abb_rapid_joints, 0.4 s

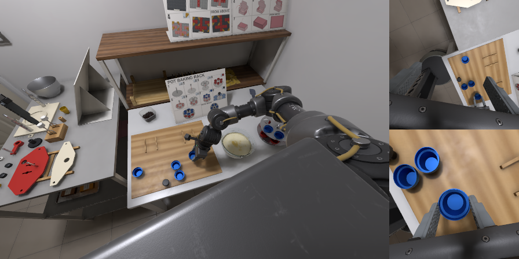R joints 60 42 -96 117 -51 -32 84, 401 -165 834, 15 32 -94, 90 -43 0, 51. L joints 145 35 -132 115 -68 37 -154, 461 302 1241, 0 0 -100, 72 -69 0, 110. Torso joints 825. Base. Head -26 54. Camera 117 -30 1511, 53 -25 -81, -43 -90 0
T_ROB_R: MoveAbsJ [59.8,41.6,-96.2,116.5,-51.2,-31.9,84.2], vmax, fine, tool0;
T_ROB_R: g_MoveTo 50.8;
T_ROB_L: MoveAbsJ [145.4,35.4,-131.9,114.7,-67.7,36.7,-153.8], vmax, fine, tool0;
T_ROB_L: g_MoveTo 110.0;
Set_torso [825.4];
Set_base [0.0,0.0,0.0];
Set_head [-25.7,54.3];

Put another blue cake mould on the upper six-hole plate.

T_ROB_R: MoveAbsJ [64.8,59.4,-94.2,126.7,-53.4,-30.0,97.2], vmax, fine, tool0;
T_ROB_R: g_MoveTo 40.1;
T_ROB_L: MoveAbsJ [145.5,35.5,-131.9,114.7,-67.8,36.7,-153.9], vmax, fine, tool0;
Set_base [0.0,-0.1,0.0];
